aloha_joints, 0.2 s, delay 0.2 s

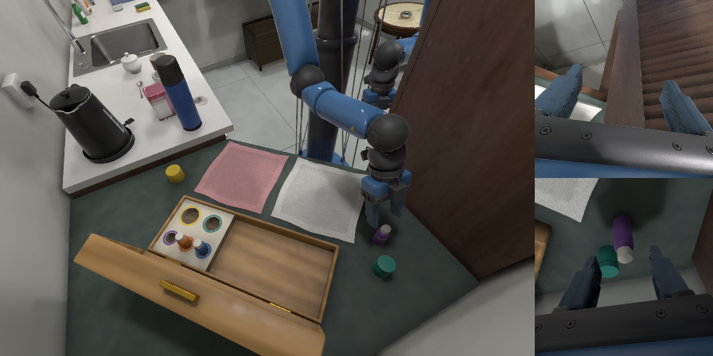R joints -26 27 81 0 -86 1, 615 39 111, 34 16 -93, -41 91 0, 58. L joints -45 -30 137 -10 -97 42, 255 100 77, 26 0 -97, 0 100 0, 94. Torso joints 761. Base. Camera 906 -193 673, -59 -9 -80, -3 100 -9
[-0.778, -0.521, 2.398, -0.182, -1.690, 0.742, 1.00, -0.447, 0.463, 1.416, -0.006, -1.497, 0.023, 0.62, 0.761, 0.000, 0.000, 0.000]

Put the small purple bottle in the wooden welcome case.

[-0.777, -0.520, 2.398, -0.182, -1.691, 0.740, 1.00, -0.444, 0.475, 1.354, -0.004, -1.447, 0.022, 0.62, 0.761, 0.000, 0.000, 0.000]
